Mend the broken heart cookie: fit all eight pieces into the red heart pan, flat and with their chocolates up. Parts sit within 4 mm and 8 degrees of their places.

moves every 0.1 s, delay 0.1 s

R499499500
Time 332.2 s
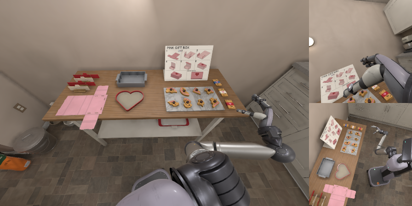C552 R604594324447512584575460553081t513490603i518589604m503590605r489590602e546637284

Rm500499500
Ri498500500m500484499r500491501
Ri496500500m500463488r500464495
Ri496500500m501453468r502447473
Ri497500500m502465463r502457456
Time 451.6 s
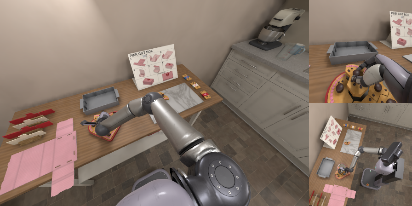C552 R408649336431570515521499598009t513524604i513552605m505538554r492536548e497582315

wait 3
R501503500
R501506499501498500500
R501510499
R500512499
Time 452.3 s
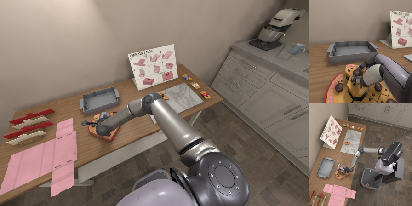C552 R408650336431570515520499598009t513524604i513552605m505538554r492536548e497582314

R500512499
R500511499
R500508499e500510498
R500507499
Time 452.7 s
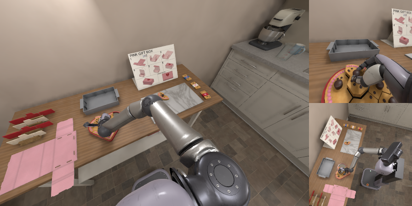C552 R408654336430570514519499598009t513524604i513552605m505538554r492536548e497585314

R501506499
R501506500
R501506499
R500506499
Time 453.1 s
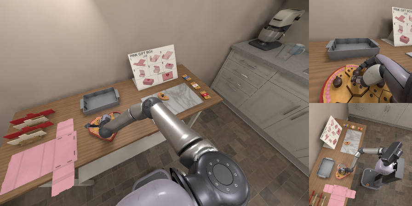C552 R408657336430570514519499598009t513524604i513552605m505538554r492536548e497588313

R500504499
R500503499
hold
hold
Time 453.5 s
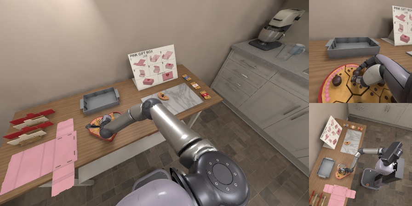C552 R408659336430570514519499598009t513524604i513552605m505538554r492536548e496589313

hold
R500500499t500506498i501494498
Rt500502500i500498500
Rt500499500i500501500
Rt500498500i500502500
Rt500496500i500503500
R500498500t500495500i500504500
R500494499t500493500i500507500m500500502r500499503
R500490499t499494500m500498504r500498505
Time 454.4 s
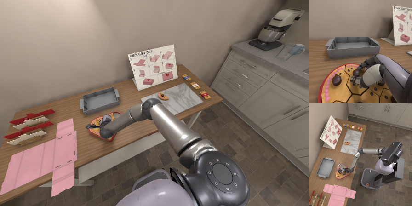C552 R408659336430570514519499598014t513520604i513556606m505538554r492536548e496589313

R500484499t500499500m500499506r500498506
R501480500500501500500t500499500i500503499m500499506
R508476503500504500500t500499500i500503499r500500503
R517476507500509500500i500502500
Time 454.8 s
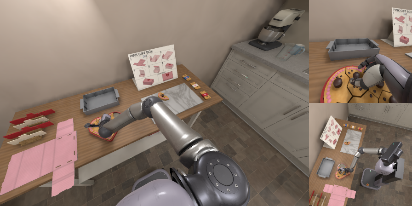C552 R408655336430570514519499598021t513516604i513562605m505536560r492534554e497587314

R532477513500514500500
R545480519500519500500m500500501
R557485525500522500500
R565488529500525500500
